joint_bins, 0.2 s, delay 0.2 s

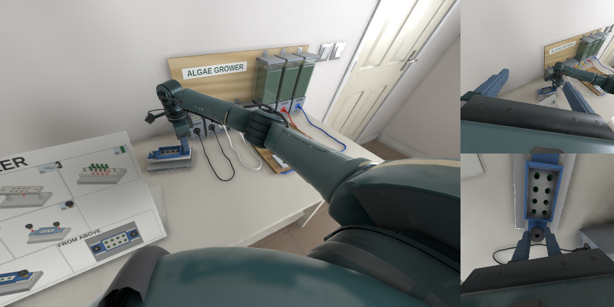R joints 77 8 -67 52 -114 98 -52, 595 -79 936, 0 -1 -100, 100 2 0, 28. L joints 98 54 -35 123 -97 86 23, 413 173 1360, 82 -46 -35, -56 -79 -26, 110. Torso joints 395. Base. Head -26 43. Camera 103 -36 1328, 65 -32 -69, -44 -90 0

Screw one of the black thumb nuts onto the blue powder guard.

126 128 133 131 122 131 215 55 128 128 128 128 128 128 128 255 128 128 128 128 128 128
